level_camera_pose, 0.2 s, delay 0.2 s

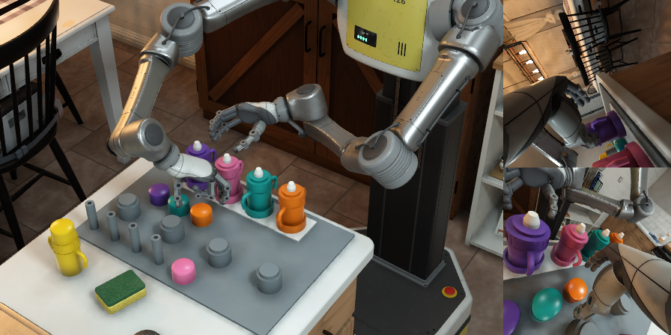R -160 1292 1480, 1 100 -1, 99 -1 11, 84, tips 10 1 134, 26 101 136, 7 102 136, -11 43 71. L -101 1281 1684, -68 33 -65, 69 0 -72, 68, tips 12 -9 134, 25 -93 135, 7 -94 135, -11 -94 132. Base. Camera 1366, -2 63 78, 100 3 0
R460823620501600499599499511084t500500500i500500500m500500500r500500500 L475820671432533435569500428068t500500500i500500500m500500500r500500500 B500500500

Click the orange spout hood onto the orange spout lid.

R460824620501600499599500511079t501505500i500497500m500496500 L476819671432533435569500428073t499504500i500497500m500497500r500497500
